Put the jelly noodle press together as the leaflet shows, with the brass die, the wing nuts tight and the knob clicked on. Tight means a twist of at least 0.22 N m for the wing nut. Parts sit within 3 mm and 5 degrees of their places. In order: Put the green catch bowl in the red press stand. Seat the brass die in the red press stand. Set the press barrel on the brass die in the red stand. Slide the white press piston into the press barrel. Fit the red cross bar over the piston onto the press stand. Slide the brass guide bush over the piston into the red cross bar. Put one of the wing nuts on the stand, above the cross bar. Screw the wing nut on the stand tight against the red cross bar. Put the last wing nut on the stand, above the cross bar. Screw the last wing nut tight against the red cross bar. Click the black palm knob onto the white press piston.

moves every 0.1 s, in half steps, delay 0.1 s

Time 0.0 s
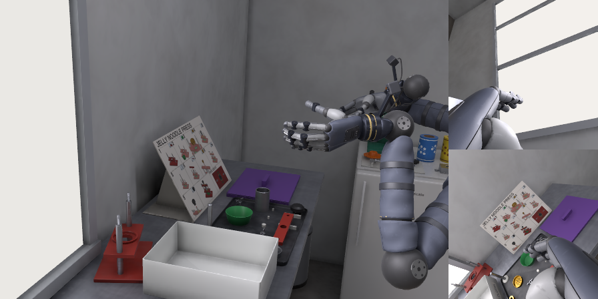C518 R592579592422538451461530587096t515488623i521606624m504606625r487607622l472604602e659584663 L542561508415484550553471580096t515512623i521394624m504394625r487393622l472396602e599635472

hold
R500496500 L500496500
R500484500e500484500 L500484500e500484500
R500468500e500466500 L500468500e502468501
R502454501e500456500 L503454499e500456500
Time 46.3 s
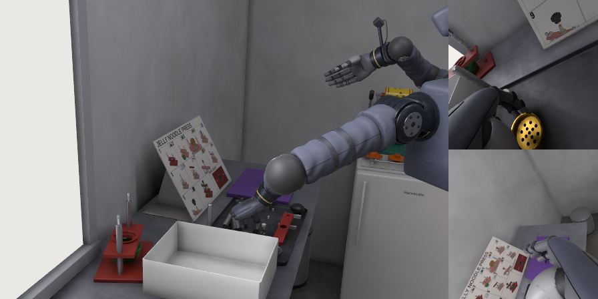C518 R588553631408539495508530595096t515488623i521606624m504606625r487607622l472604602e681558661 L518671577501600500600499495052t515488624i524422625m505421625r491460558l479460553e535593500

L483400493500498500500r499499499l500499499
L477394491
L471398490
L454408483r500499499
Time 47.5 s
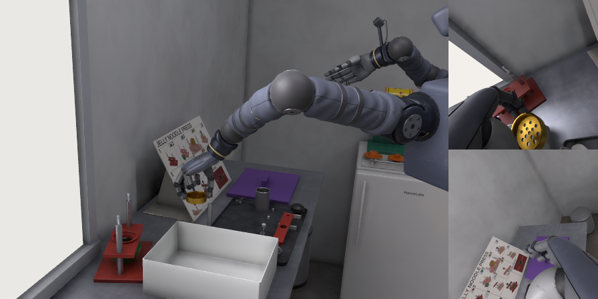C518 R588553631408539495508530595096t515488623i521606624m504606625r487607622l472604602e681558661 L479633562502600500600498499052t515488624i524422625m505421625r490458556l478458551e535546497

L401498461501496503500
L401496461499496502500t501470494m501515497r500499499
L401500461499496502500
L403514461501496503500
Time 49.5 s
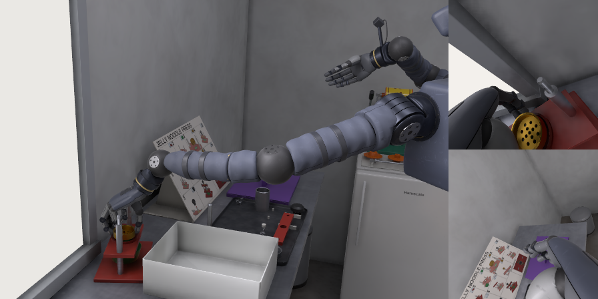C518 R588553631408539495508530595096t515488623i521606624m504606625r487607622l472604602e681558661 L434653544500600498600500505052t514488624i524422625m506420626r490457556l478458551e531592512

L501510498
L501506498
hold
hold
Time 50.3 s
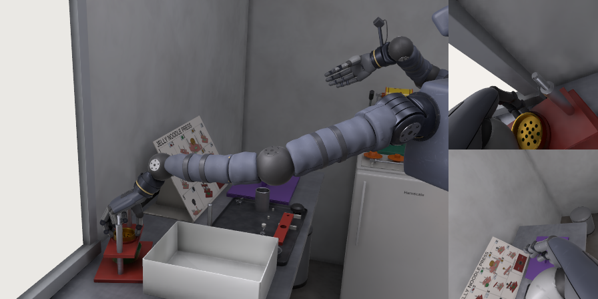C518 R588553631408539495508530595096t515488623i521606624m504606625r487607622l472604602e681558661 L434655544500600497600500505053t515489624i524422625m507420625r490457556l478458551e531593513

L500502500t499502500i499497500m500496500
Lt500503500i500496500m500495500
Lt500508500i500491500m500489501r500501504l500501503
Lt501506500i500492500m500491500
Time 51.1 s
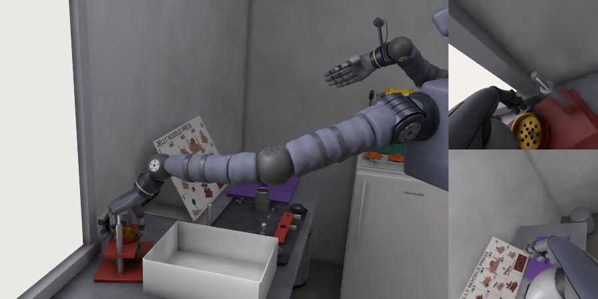C518 R588553631408539495508530595096t515488623i521606624m504606625r487607622l472604602e681558661 L434655544500600497600500505072t515497624i524411625m507410625r490459563l479461557e531593513

L502454501t500498500i500501500
L510426507500504500500l500500501
L519408515499508502500
L527402524498512503500
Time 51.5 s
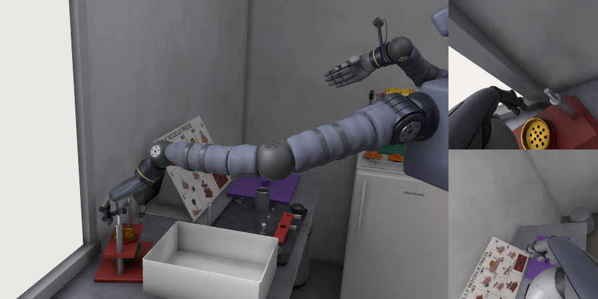C518 R588553631408539495508530595096t515488623i521606624m504606625r487607622l472604602e681558661 L435643545500600497600500503068t515494624i524412625m507411625r490459566l479461560e530589509

L538406533499516504500
L551428547500524507500
L564454558502530511500e509360470
L574478565504532512500e513374485
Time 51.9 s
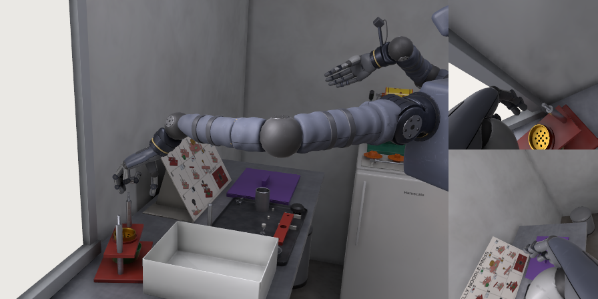C518 R588553631408539495507530595096t515488623i521606624m504606625r487607622l472604602e681558661 L444626553494600496599506488068t515495624i524412625m507411625r490459566l479461560e531571499

L575494561504532512500e514412493
L575502561504534512500e512444496
L575504561504534512500e510470492
L574502562503534514500
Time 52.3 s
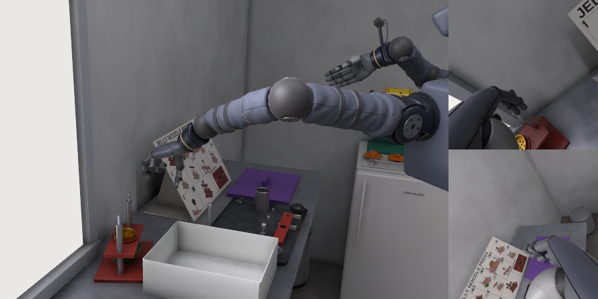C518 R588553632408539495508530595096t515488623i521606624m504606625r487607622l472604602e681558661 L460624567483599501592516464068t515495624i524412625m507411625r490459566l479461560e534550497

L574500562501534513500
L575500563499534512500
L576500566498534511500
L576500569496534509500
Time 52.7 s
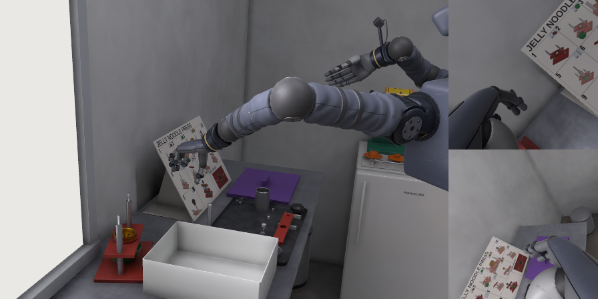C518 R588553631408539495508530595096t515488623i521606624m504606625r487607622l472604602e681558661 L476624581474596507578525442068t515495624i524412625m507411625r490459566l479461560e535549495

L576500569496534509500
L577500567494534508500
L579500569491536506500
L578500570489534505500
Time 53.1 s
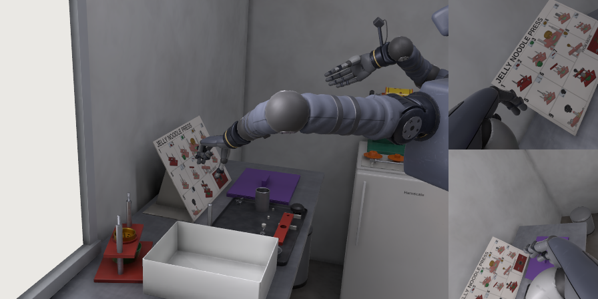C518 R588553631408539495508530595096t515488623i521606624m504606625r487607622l472604602e681558661 L493624596470595510558527423068t515495624i524412625m507411625r490459566l479461560e533557496

L576502569487532505500
L575502571485532504500
L575500571483532503500
L577500572482532502500
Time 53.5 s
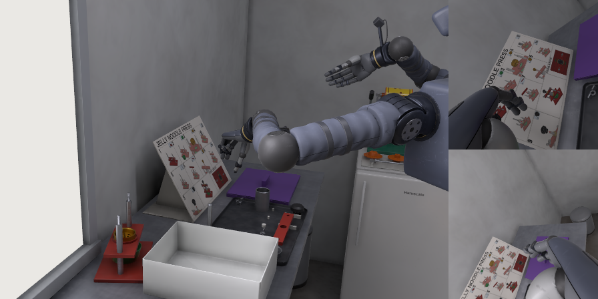C518 R588553631408539495508530595096t515488623i521606624m504606625r487607622l472604602e681558661 L510625611469595508537519409068t515495624i524412625m507411625r490459566l479461560e531581503

L580500571482532502500
L578508570483532503500
L575520568483530503500
L564544558486526503500
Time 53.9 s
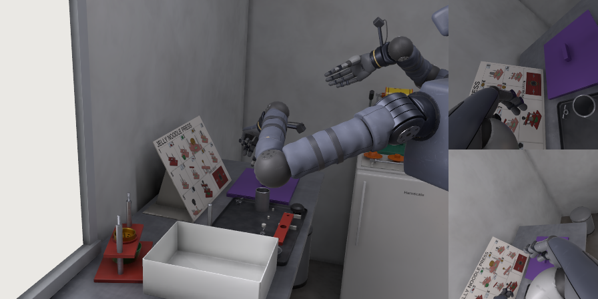C518 R588553631408539495508530595096t515488623i521606624m504606625r487607622l472604602e681558661 L527626627468595502513507401068t515495624i524412625m507411625r490459566l479461560e531598522

L552570545491522503500
L536586532496516502500
L525590520499512502500
L517574511
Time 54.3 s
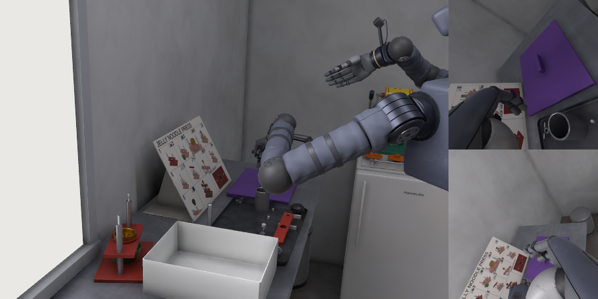C518 R588553632408539495508530595096t515488623i521606624m504606625r487607622l472604602e681558661 L538641636466594501498500400068t515495624i524412625m507411625r490459566l479461560e535608534

L510548507500504500500
L505524503
hold
hold
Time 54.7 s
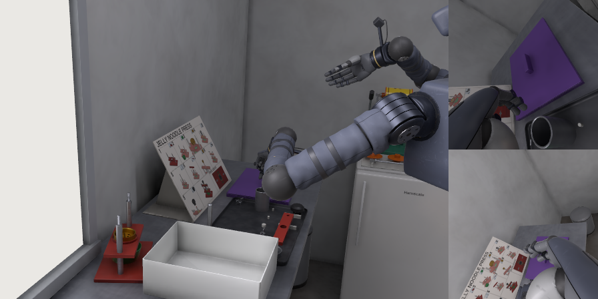C518 R588553631408539495508530595096t515488623i521606624m504606625r487607622l472604602e681558661 L540651637466594501495499400068t515495624i524412625m507411625r490459566l479461560e538612535

hold
hold
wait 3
L501514498
L504530498
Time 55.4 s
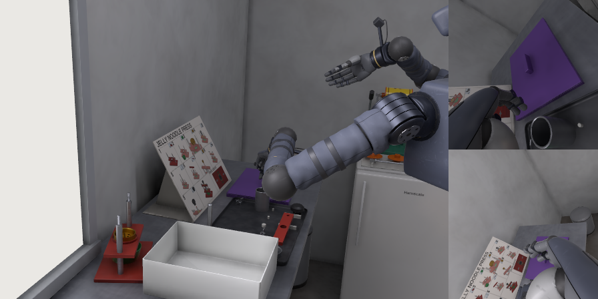C518 R588553631408539495508530595096t515488623i521606624m504606625r487607622l472604602e681558661 L540651637466594501495500400068t515495624i524412625m507411625r490459566l479461560e538612535

L504540498
L502538501502502501500
L500534500
L500524500
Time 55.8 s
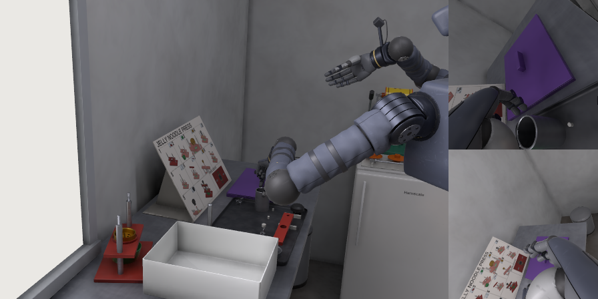C518 R588553631408539495508530595096t515488623i521606624m504606625r487607622l472604602e681558661 L540659637466594502494500400068t515495624i524412625m507411625r490459566l479461560e540615534

L500514500
hold
hold
Lt500496500i500505500m500504500
Lt500495500m500505500
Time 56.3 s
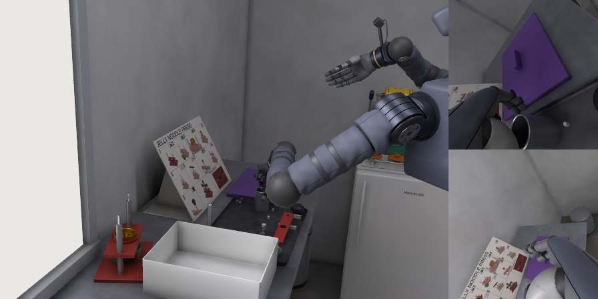C518 R588553631408539495508530595096t515488623i521606624m504606625r487607622l472604602e681558661 L540662637466594502494500400068t515495624i524412625m507411625r490459566l479461560e540616533

Li500505500m500505500
Lt500496500i500505500m500505500
Lt500496500i500505500m500505500
Lt500496500i500505500m500505500
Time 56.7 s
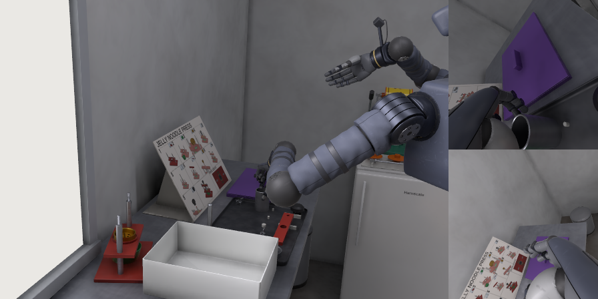C518 R588553631408539495508530595096t515488623i521606624m504606625r487607622l472604602e681558661 L540662637466594502494500400057t515490624i524418625m507417625r490459566l479461560e540616533

Lt500496500i500505500m500505500
Lt500496500i500505500m500505500
Lt500496500i500505500m500505500
Lt500495500i500502500m500503499
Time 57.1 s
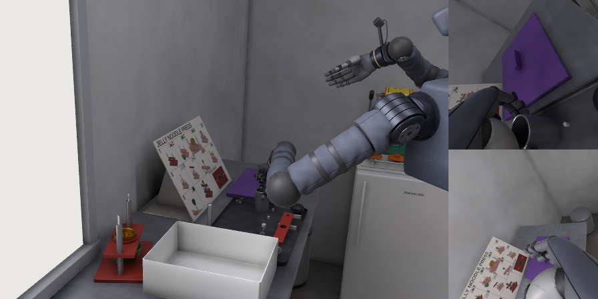C518 R588553631408539495508530595096t515488623i521606624m504606625r487607622l472604602e681558661 L540662637466594502494500400048t515486625i524424625m507423626r490459566l479461560e540616533

Lt501480496i499508498m499509497r500500498l500500498
Lt502467492i498514497m499514495r500500497
Lt503464490i498516496m499516495l501500497
Lt503464489i498519496m500519494r500500497
Lr500500497l501499497
hold
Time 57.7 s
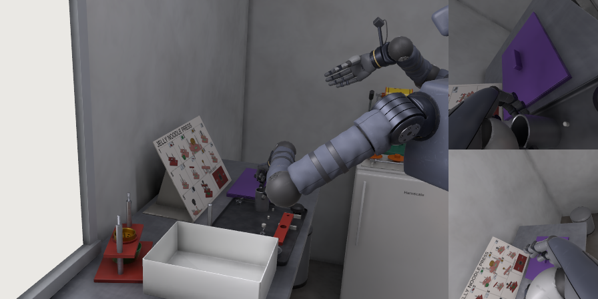C518 R588553631408539495508530595096t515488623i521606624m504606625r487607622l472604602e681558661 L540662637466594502494500400044t515483624i524425625m506424625r490460563l479461557e540616533

Lr500500497l500500498
L501494498l500500498
L498474499r500500497l500500498
L492448497500498500500
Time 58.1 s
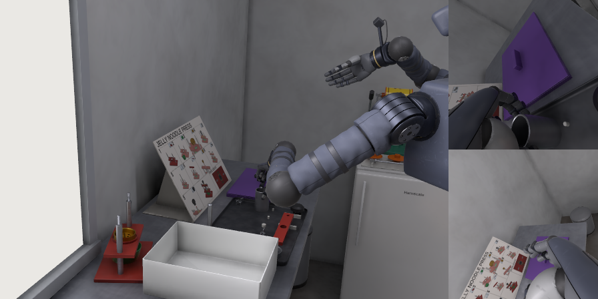C518 R588553631408539495508530595096t515488623i521606624m504606625r487607622l472604602e681558661 L540662637466594502494500400044t515483624i524425625m506424625r490460560l479460554e540616533

L478426483500494500500r500499498l500499498
L465412469500492500500
L457410461500490500500
L453416456500490500500r499499499l500499499
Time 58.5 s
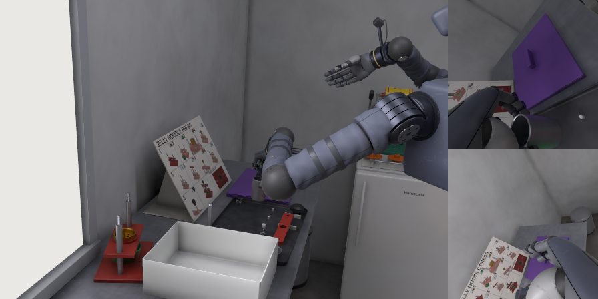C518 R588553632408538495508530595096t515488623i521606624m504606625r487607622l472604602e681558661 L535647634466594501498500400044t515483624i524425625m506424625r491459557l479459552e536610531

L445428450500488500500
L437442443500484500500
L429462437500482500500r500498499
L425480432500482500500
